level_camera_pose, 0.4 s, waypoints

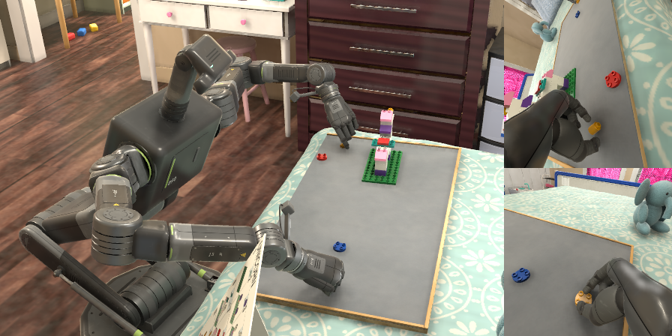R 121 970 1193, 14 86 48, 96 -1 -27, 6, tips 16 31 124, 16 60 125, 6 45 63, -10 42 56, -22 41 51. L 236 968 1855, 32 95 6, -16 -1 99, 17, tips 15 -25 124, 15 -69 125, 7 -44 74, -10 -40 66, -21 -39 60. Base. Camera 1000, -3 49 87, 100 5 0
R530742548514586548596499473006t500500500i500500500m500500500r500500500l500500500 L559742714532595506484499599017t500500500i500500500m500500500r500500500l500500500 B500500500

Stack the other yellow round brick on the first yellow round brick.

R530743549513587548597500474000t500512497i501490497r501499501l501499501 L558742713570571511485500599017m499500500l500500501
